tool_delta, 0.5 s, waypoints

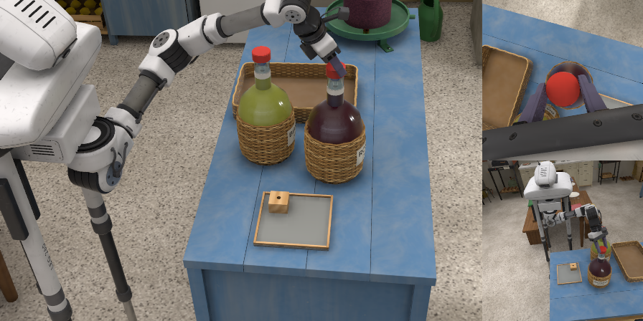R 167 965 1480, 45 88 17, 36 -1 -93, 48. Base. Camera 2167, -5 65 76, 100 7 0

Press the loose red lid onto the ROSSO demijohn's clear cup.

R502500491500501500518 B500500500
